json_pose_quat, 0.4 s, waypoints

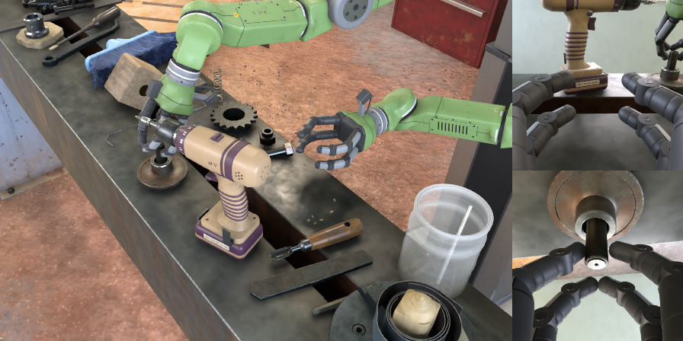R 768 -209 970, 47 -1 -88, 2 100 -1, 19, tips 18 -17 147, 18 18 146, -18 7 146, -18 -7 146. L 499 -48 968, 99 10 3, 10 -99 -2, 41, tips 19 29 147, 18 -29 146, -18 -29 147, -18 29 147. Camera 994 609 1627, -37 -65 -66, -87 49 0
{"right": {"position": [0.768, -0.209, 0.970], "rotation": [0.243, 0.007, 0.970, -0.006], "gripper": 0.019, "thumb": [0.018, -0.017, 0.147], "index": [0.018, 0.018, 0.146], "middle": [-0.018, 0.007, 0.146], "ring": [-0.018, -0.007, 0.146]}, "left": {"position": [0.499, -0.048, 0.968], "rotation": [0.043, -0.695, -0.030, -0.717], "gripper": 0.041, "thumb": [0.019, 0.029, 0.147], "index": [0.018, -0.029, 0.146], "middle": [-0.018, -0.029, 0.147], "ring": [-0.018, 0.029, 0.147]}}

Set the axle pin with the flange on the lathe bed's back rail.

{"right": {"position": [0.767, -0.209, 0.969], "rotation": [0.242, 0.007, 0.970, -0.005], "gripper": 0.053, "thumb": [0.018, -0.034, 0.146], "index": [0.018, 0.035, 0.147], "middle": [-0.018, 0.030, 0.147], "ring": [-0.018, -0.030, 0.147]}, "left": {"rotation": [0.044, -0.697, -0.029, -0.715], "gripper": 0.042, "middle": [-0.018, -0.028, 0.147], "ring": [-0.018, 0.028, 0.146]}}
